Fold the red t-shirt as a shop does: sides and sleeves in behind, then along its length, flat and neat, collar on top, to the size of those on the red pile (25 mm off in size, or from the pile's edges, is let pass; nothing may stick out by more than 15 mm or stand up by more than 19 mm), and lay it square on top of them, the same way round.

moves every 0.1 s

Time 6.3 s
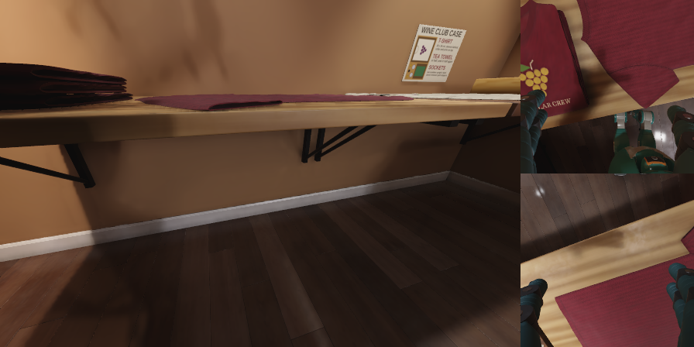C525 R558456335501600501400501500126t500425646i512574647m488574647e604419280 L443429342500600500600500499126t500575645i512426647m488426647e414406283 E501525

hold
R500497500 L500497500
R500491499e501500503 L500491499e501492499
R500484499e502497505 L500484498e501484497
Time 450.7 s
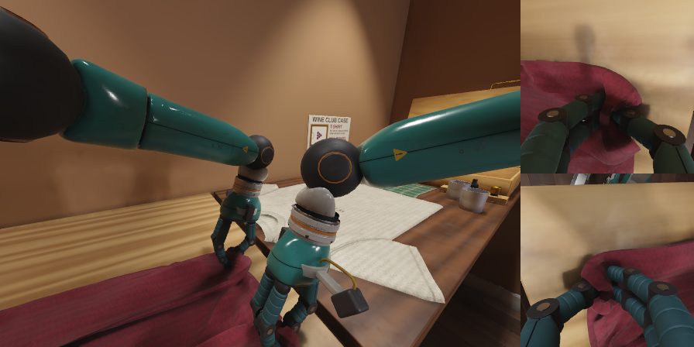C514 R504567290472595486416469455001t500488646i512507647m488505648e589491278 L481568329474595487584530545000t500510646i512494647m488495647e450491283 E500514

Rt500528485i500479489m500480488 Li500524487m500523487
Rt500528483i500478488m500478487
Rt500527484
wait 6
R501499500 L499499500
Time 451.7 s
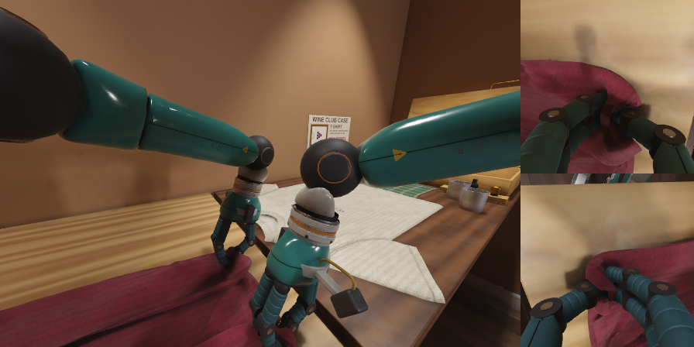C514 R504567290473595486416469455000t500492645i512506647m488506647e589491278 L481568329473595486584530545000t500510645i512495647m488495647e450491282 E500514

R500495499500500499500 L499495500
R499491499500500498500 L499490500500500499500
R498488499501500498500 L498487499501500498500m500522488
R496485498502500497500 L496485499501500497500
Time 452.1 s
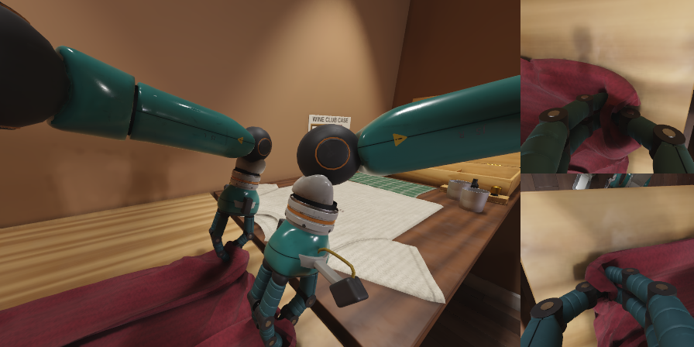C514 R504563290475596487415472455000t500492645i512505646m488505647e589488278 L480563329475596487585528545000t500510645i512495647m488495647e447489283 E500514

R496484498502500497500 L495484499501500497500
R494484498501500497500 L495484498502500497500
R494485496501500496500 L494485498502500496500
R492486496502500496500 L493487498501500496500
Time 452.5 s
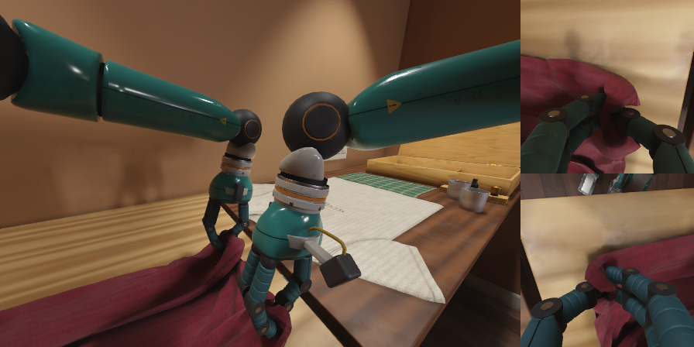C514 R502556289480598490414478454000t500492645i512505646m488505647e586483280 L478556328480598490586522545000t500510645i512495647m488495647e437484284 E500514

R492489496502500496500 L493488497501500496500
R493492497501500497500 L494491497501500497500
R495493497501500498500 L495493498501500498500
hold
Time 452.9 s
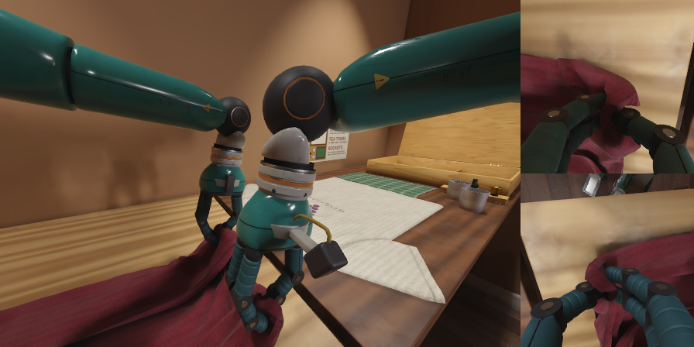C514 R499552287484598492413482454000t500492645i512505646m488505647e581480282 L476552327484598492587518546000t500510645i512495647m488495647e430481284 E500514

L499499500
hold
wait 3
R499499500 L500500500
R497495499500500499500 L498496499500500499500
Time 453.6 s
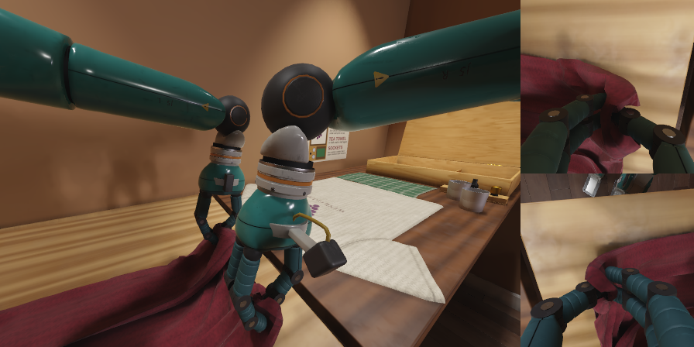C514 R499552287484598492413482454000t500492645i512505646m488505647e581479282 L476552327484598492587518545000t500510645i512495647m488495647e430481284 E500514

R494490498 L495491498501500499500
R492486496501500499500e491487503 L491486497501500499500
R490483495501500498500 L489483496501500498500
R488481495501500498500 L488480496501499498500
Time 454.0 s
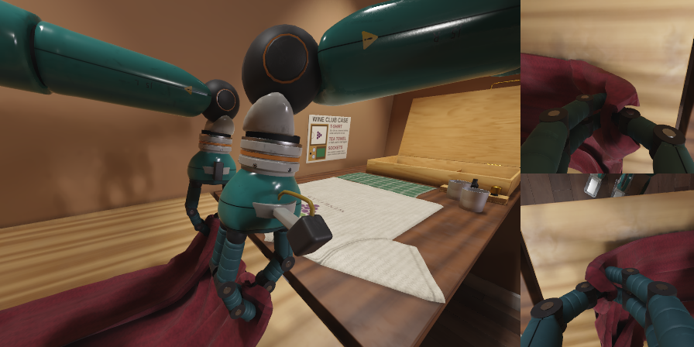C514 R495545286487599493413485454000t500492645i512505646m488505647e577474283 L472545325487599494588515546000t500510645i512495647m488495647e424478283 E500514

R486479494501500498500 L487478496501500498500
R486478494501500497500 L486479495501500497500
R485478494501500497500 L486479494501500497500
R484479493501500497500 L485479494501500497500
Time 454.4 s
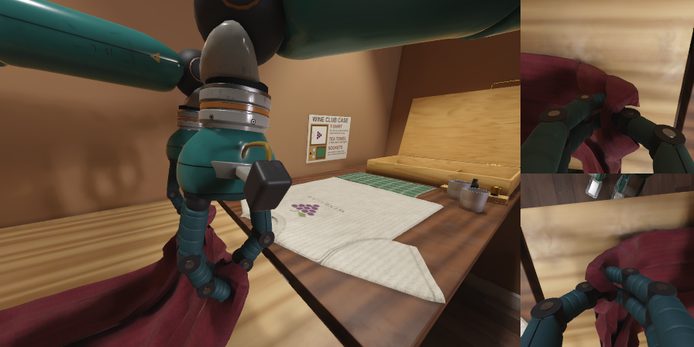C514 R489536283491599495412490454000t500492645i512505646m488505647e570468284 L466536323491599495588510546000t500510645i512495647m488495647e414473280 E500514

R484480493501500497500 L484480494501500497500
R483480493502500497500 L484480494502500497500
R483481493502500496500 L484481494502500496500
R484482492502500496500 L484482494501500496500
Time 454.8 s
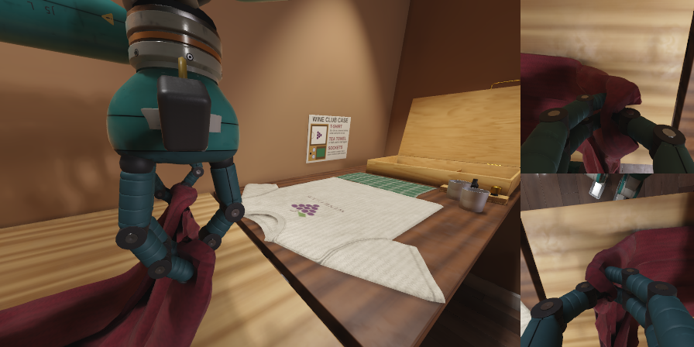C514 R482527280496600498412496453000t500492645i512505646m488505647e560462284 L459527320496600498588504546000t500510645i512495647m488495647e404468276 E500514

R486484493501500497500 L485485495501500497500
R488488495501500498500 L488488496501500498500
R491491496501500498500 L491491496501500498500
R495495498 L495495498
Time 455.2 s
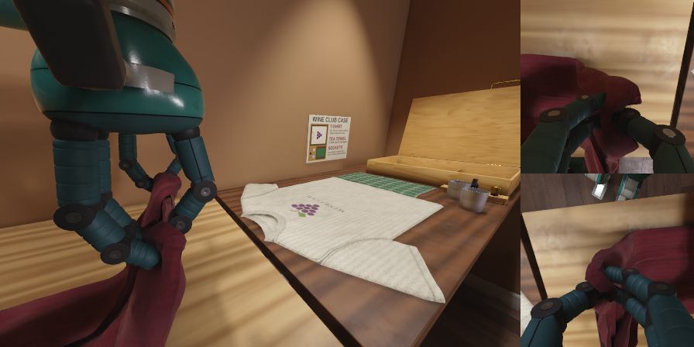C514 R477522278500600500412500453000t500492645i512505646m488505647e553458283 L454522318500600500589500546000t500510645i512495647m488495647e397466272 E500514

hold
R500500500
hold
hold
hold
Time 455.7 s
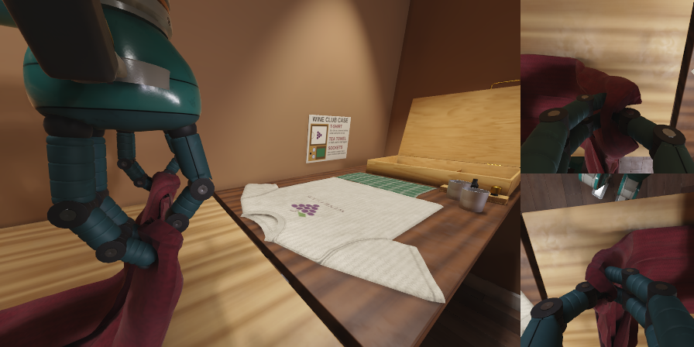C514 R477522278500600500412500453000t500492645i512505646m488505647e552457283 L454522318499600500589500546000t500510645i512495647m488495647e397465271 E500514

hold
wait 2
B499502500
B497506500
B494510500
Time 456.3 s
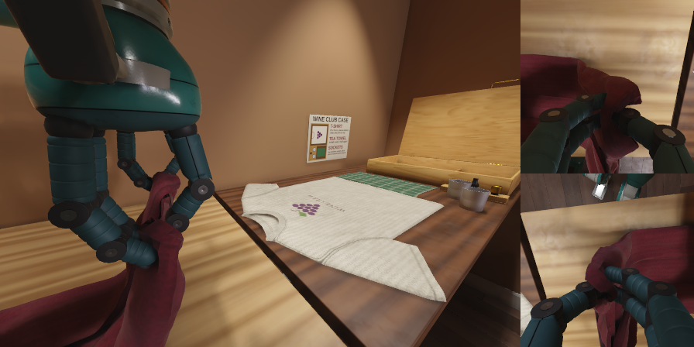C514 R477522278500600499412499453000t500492645i512505646m488505647e552457283 L454522318499600500589501546000t500510645i512495647m488495647e397465272 E500514

B492515500
B490519500
B488522500
B486525500
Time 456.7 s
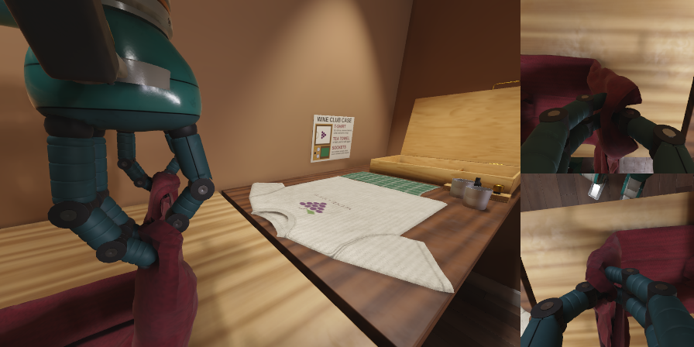C514 R477522278500600499412499453000t500492645i512505646m488505647e553457284 L454522318499600500589501546000t500510645i512495647m488495647e398465272 E500514

B485528500
B483530500
B482533501
B481535501
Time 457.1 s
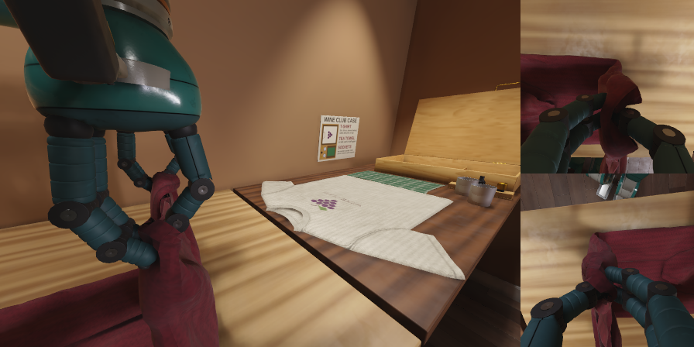C514 R477522278500600500412499453000t500492645i512505646m488505647e554457284 L454522318499600500589501546000t500510645i512495647m488495647e399465273 E500514

B480536500
B480537500
B480538500
B480538500
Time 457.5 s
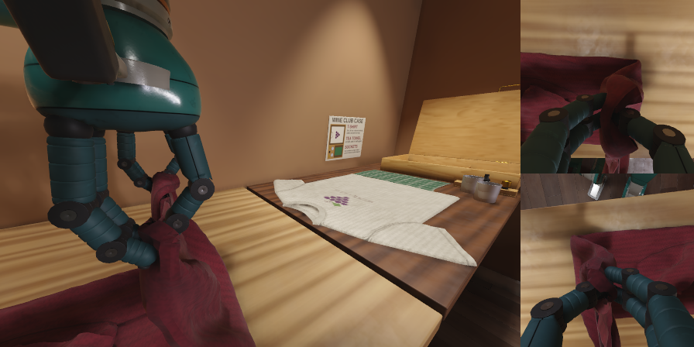C514 R477522278500600500412500453000t500492645i512505646m488505647e554457284 L454522318499600500589501546000t500510645i512495647m488495647e399465273 E500514

B480537500
B480536500
B481535500
B482533501
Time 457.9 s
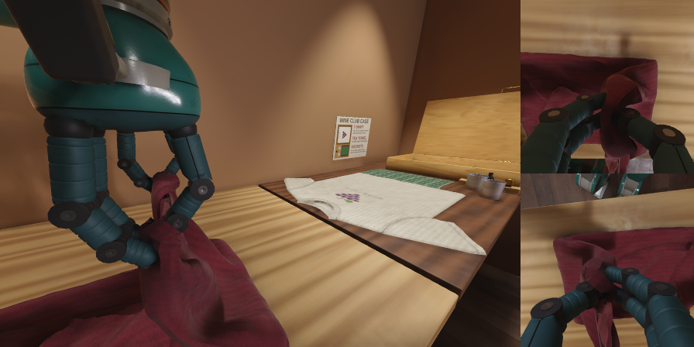C514 R477522278500600500412500453000t500492645i512505646m488505647e554457284 L454522318499600500589500546000t500510645i512495647m488495647e399465273 E500514

B483530501
B485528500
B487525500
B488521500
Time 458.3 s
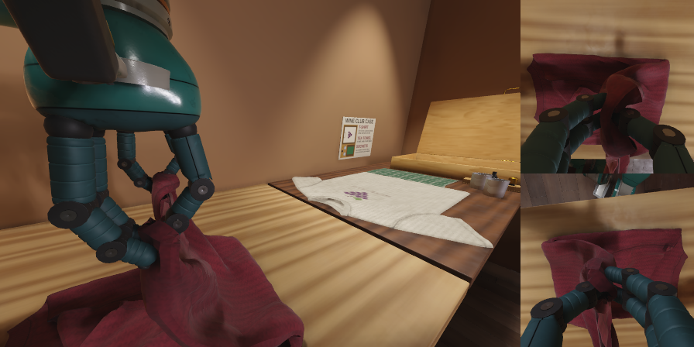C514 R477522278500600500412500453000t500492645i512505646m488505647e553457284 L454522318500600500589500546000t500510645i512495647m488495647e398465272 E500514

B490518500
B492514500
B495510500
B497506500
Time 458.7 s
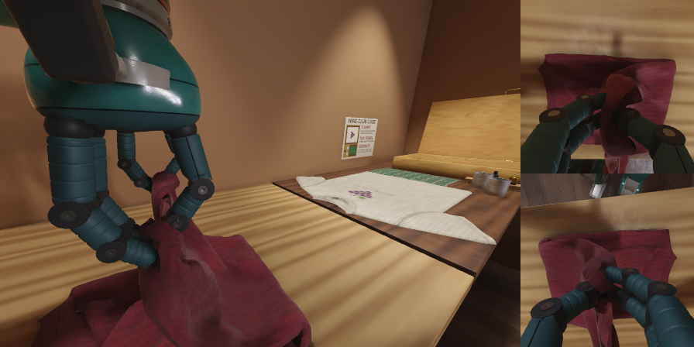C514 R477522278500600500412500453000t500492645i512505646m488505647e553457284 L454522318500600500589500546000t500510645i512495647m488495647e398466272 E500514

hold
hold
hold
hold
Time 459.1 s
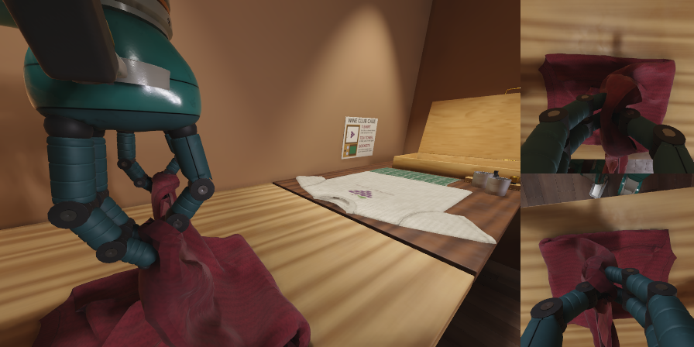C514 R477522278500600500412500453000t500492645i512505646m488505647e552457283 L454522318499600500589501546000t500510645i512495647m488495647e397465271 E500514

hold
hold
hold
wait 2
R499504500 L499504500500500499500
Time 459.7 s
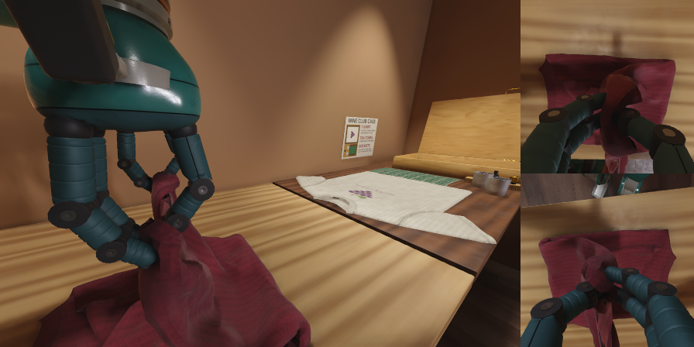C514 R477522278500600500412500453000t500492645i512505646m488505647e552457283 L454522318499600500589501546000t500510645i512495647m488495647e397465271 E500514

R498508499501500499500 L498508500
R497512498 L496512499501500499500
R496513498501500498500 L495513499501500498500
R496516498501500498500 L495515498501500498500
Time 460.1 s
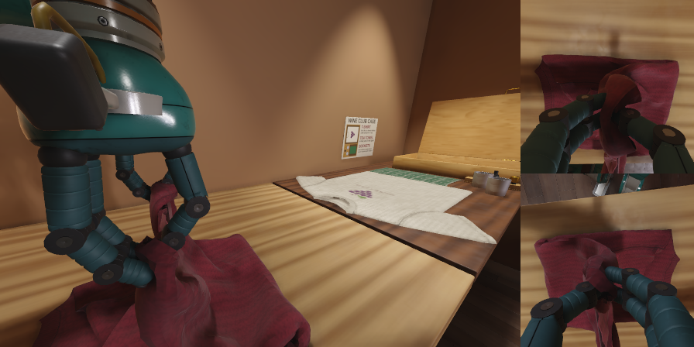C514 R476527277502600501412502453000t500492645i512505646m488505647e550459283 L453527318502600501589498546000t500510645i512495647m488495647e395468270 E500514

R495517497501499498500 L494517498501500498500
R494517496501499498500 L493517498501500498500
R493517496501499498500 L492517497501500498500
R492517496501499498500 L492516496501500498500
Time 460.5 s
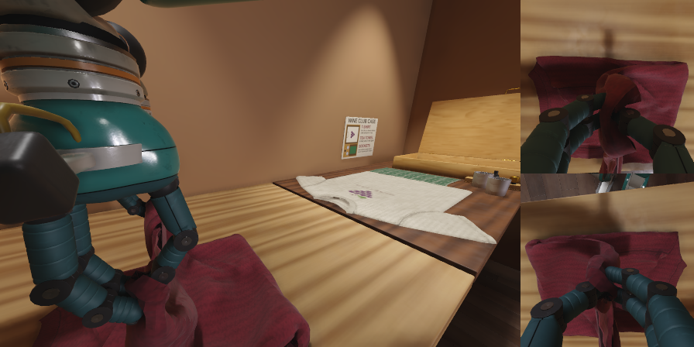C514 R474534276505600502412505452000t500492645i512505646m488505647e544463283 L450534317504600502589495546000t500510645i512495647m488495647e391472268 E500514

R491517495502500498500 L491516496501500498500
R491515495502500498500 L490516496501500498500
R490514495501499498500 L490515496501499498500
R490515494501499498500 L490514495502499497500
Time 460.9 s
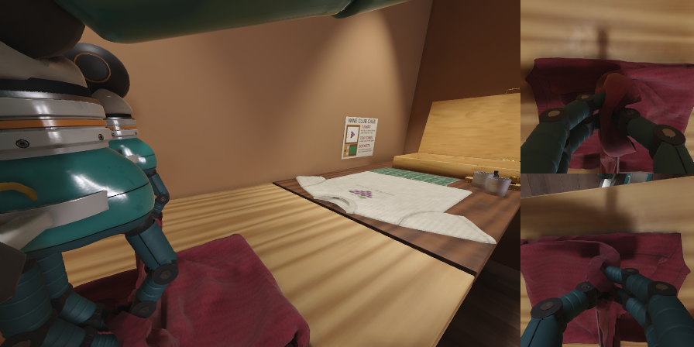C514 R470541274508600504413509452000t500492645i512505646m488505647e538466282 L446541315507600504588492547000t500510645i512495647m488495647e387475264 E500514

R489515493501500498500 L489514494
R489514493501500498500 L489514494501499498500
R490514494501499498500 L489515495501499498500
R490514494501499498500 L489515495501499498500
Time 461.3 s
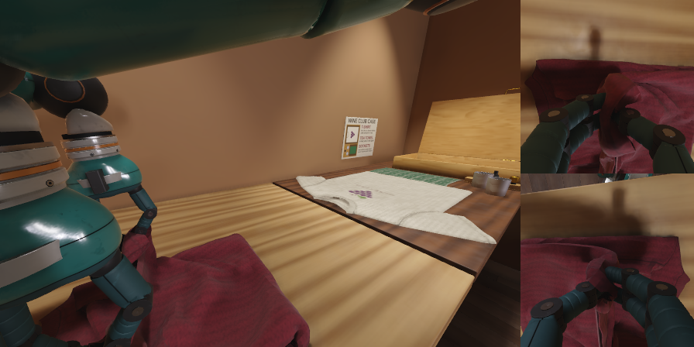C514 R465548271511599506414512451000t500492645i512505646m488505647e530470280 L441548313511599506587488547000t500510645i512495647m488495647e382477259 E500514

R489514494502499498500 L489514494501499498500
R489514494 L489514493501499498500
R489514494501499499500 L488513494501499498500
R489514494501499498500 L488514494501499498500
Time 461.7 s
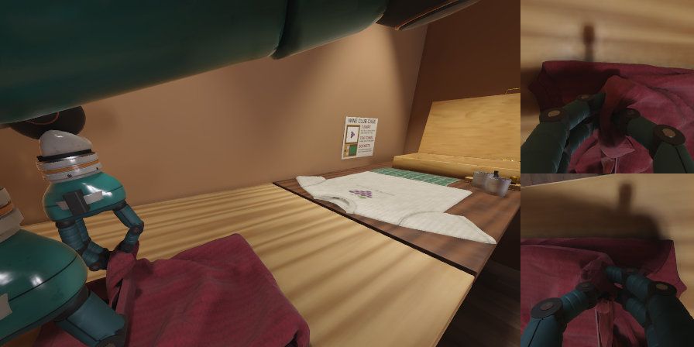C514 R460554268513599508415515450000t500492645i512505646m488505647e523474277 L437554310514599507586484548000t500510645i512495647m488495647e378479255 E500514

R488513493 L488514494501500498500
R488513493501500498500 L489513494501500498500
R488513493501500498500 L489512494501500498500
R489511493501500499500 L488511493501500499500
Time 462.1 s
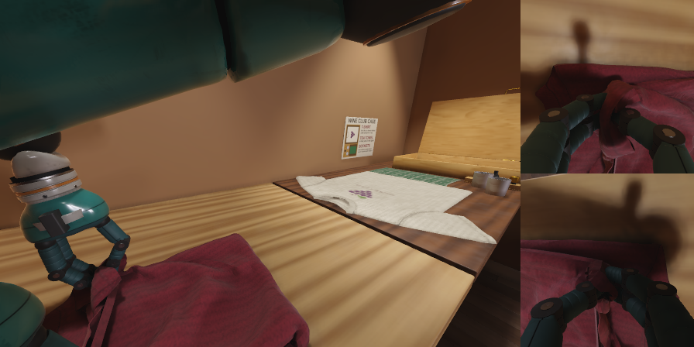C514 R455560265516598509415519450000t500492645i512505646m488505647e515478272 L432560307517598509586481548000t500510645i512495647m488495647e374481250 E500514

R490510494501500499500 L489510494501500499500
R492508495501500499500 L491508495
R493506496 L493506497501500499500
R496503498 L496503498
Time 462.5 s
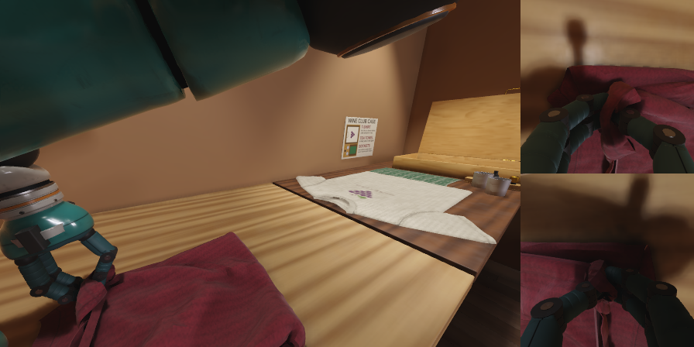C514 R452563263518598511416521450000t500492645i512505646m488505647e511480269 L428563305518598510585479548000t500510645i512496647m488495647e372481246 E500514

R499501499500500500500
R500500500 L500500500
hold
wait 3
R500499501
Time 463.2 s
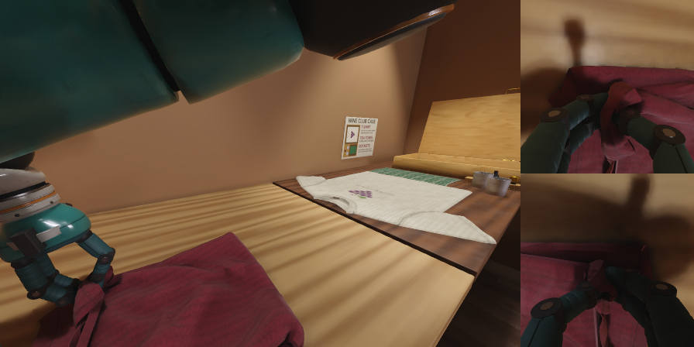C514 R451564263518598511416521450000t500492645i512505646m488505647e510481269 L427563305518598511585479548000t500510645i512496647m488495647e371481246 E500514

hold
R500500500
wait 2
R501502500498500504500 L500502501497500504500
R502504500496500507500 L500503502495500508500
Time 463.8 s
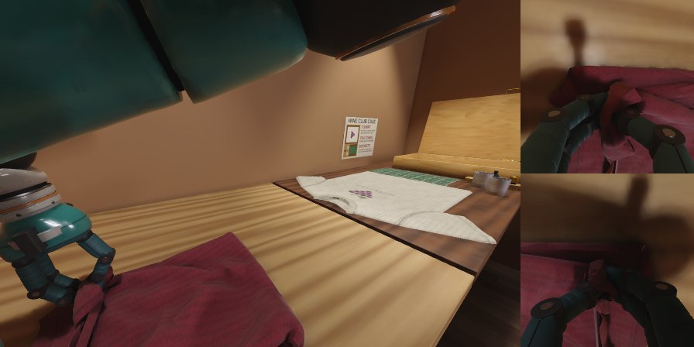C514 R451564263516598510415518450000t500492645i512505646m488505647e512481270 L427564305516598509586482548000t500510645i512496647m488495647e372481247 E500514

R502503500496500506500 L501503502497500506500
hold
R499500499
hold
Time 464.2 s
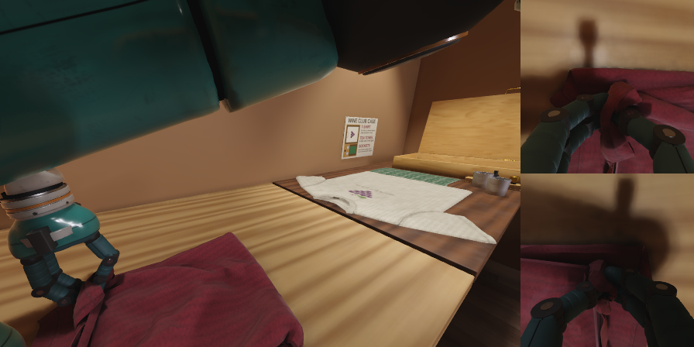C514 R451564263510599506415512450000t500492645i512505646m488505647e515481272 L427564305511599506586487549000t500510645i512496647m488495647e374482250 E500514

hold
R499500500499500501500t500523486i500482490m500481489 L499500500499500502500t500475486i500520489m500519489
R498500499498500503500t500509494i500496496m500495495 L498500499498500504500t500490493i500505495m500505495
R498500499498500504500t500490499i500513499m500512499 L497500499497500504500t500508499i500487499m500487499
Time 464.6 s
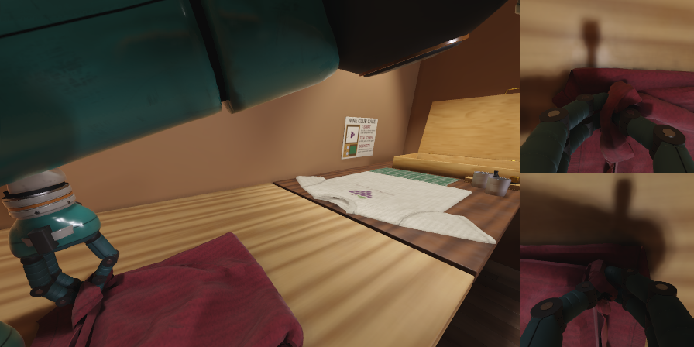C514 R451564263508600505414510449000t500492645i512505646m488506646e516482272 L427564305508600505587490549000t500510645i512495647m488495647e375482251 E500514

R498500499498500504500t500482500i500520500m500519500 L497500499497500504500t500516501i500480500m500480500
R497500499498500504500t500480502i500521501m500521501 L497500499498500504500t500519501i500479500m500480500e504496506
R497500499498500504500t500485502i500514501m500514501 L498500499498500504500i500486500
R498500499497500504500t500495501i500505501m500505501 L498500498498500504500t500505500i500495500m500495500
